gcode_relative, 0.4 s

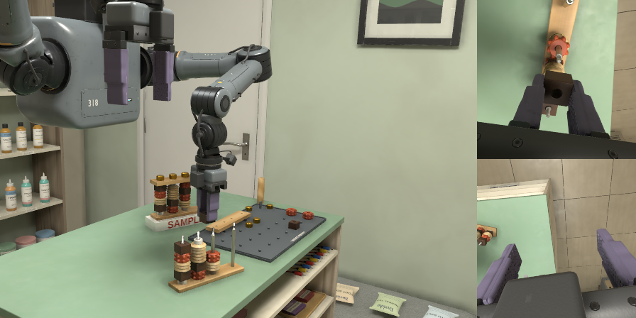R 511 -428 515, 0 0 -100, 0 -100 0, 94. L 380 17 183, 0 0 -100, 91 -41 0, 30. Base. Camera 926 -977 563, -41 89 -20, 90 43 4

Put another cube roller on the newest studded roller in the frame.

T2 G91 G1 X7.2 Y16.4 Z-10.8 A0.0 B0.0 C0.0 S1.3
